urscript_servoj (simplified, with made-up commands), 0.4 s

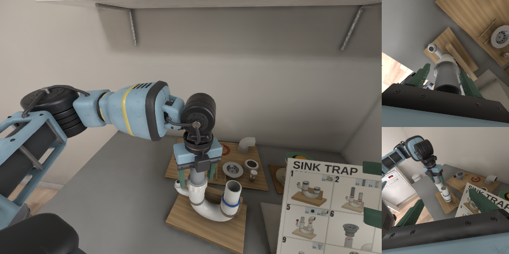R joints 71 48 -19 125 -78 69 -12, 442 -138 341, 23 89 -40, 96 -27 -4, 110. L joints 122 40 -91 112 -84 91 115, 455 160 184, 0 1 -100, 68 -73 -1, 72. Torso joints 421. Base. Camera 185 40 550, 75 38 -55, 45 -89 0
right: servoj([1.2399, 0.8419, -0.3283, 2.1839, -1.3595, 1.2054, -0.2087])
right: rq_move(0)
left: servoj([2.1235, 0.6932, -1.5964, 1.9542, -1.4735, 1.5909, 2.0124])
left: rq_move(89)
set_torso([0.421])
set_base([0.000, 0.000, 0.0000])

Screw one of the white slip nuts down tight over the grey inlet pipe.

right: servoj([1.2529, 0.8411, -0.3275, 2.1842, -1.3576, 1.2092, -0.2018])
left: servoj([2.1585, 0.6911, -1.6254, 1.9531, -1.4530, 1.5767, 2.7119])
set_torso([0.419])
set_base([0.000, 0.000, 0.0004])
